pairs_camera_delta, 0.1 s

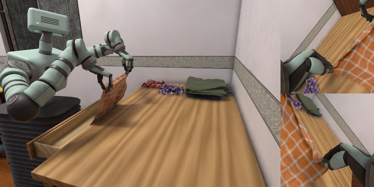R -147 -14 767, 4 95 32, 99 0 -12, 0, tips 14 35 104, 18 46 106, 5 43 105. L -67 -118 965, 3 95 31, -86 -13 49, 0, tips 12 -36 105, 18 -41 105, 3 -37 105. Base. Camera 1160, -4 -95 -31

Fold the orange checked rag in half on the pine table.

R: position x=+19 y=+7 z=-5 rotation rx=-0.2 ry=+0.2 rz=-0.2 thumb thumb_x=+3 thumb_y=+29 thumb_z=-16 index index_x=-3 index_y=-22 index_z=-12 middle middle_x=-1 middle_y=-9 middle_z=-5 | L: position x=+19 y=+8 z=-4 rotation rx=+0.0 ry=+0.1 rz=-0.2 thumb thumb_x=+5 thumb_y=-32 thumb_z=-18 index index_x=-3 index_y=+21 index_z=-12 middle middle_x=+1 middle_y=+11 middle_z=-7 | base forward=+0 left=+0 turn_left=+0.0
